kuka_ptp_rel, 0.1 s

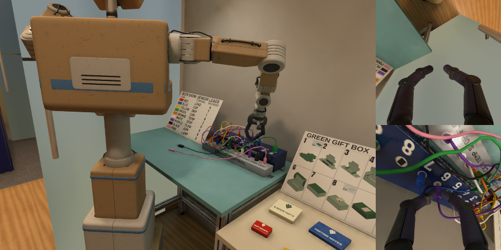R joints 93 100 -127 93 -36 1 2, 260 -620 962, 34 0 -94, 17 98 6, 5, tips 0 -11 146, 0 10 147. L joints 120 17 -115 135 -72 -5 129, 342 198 1130, 33 10 -94, -27 96 1, 20, tips 0 18 146, 0 -18 147. Torso joints 667. Base. Camera -833 -297 1352, 96 2 -29, 3 -100 3

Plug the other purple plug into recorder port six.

R: GRIP(0.0)
L: GRIP(20.6)
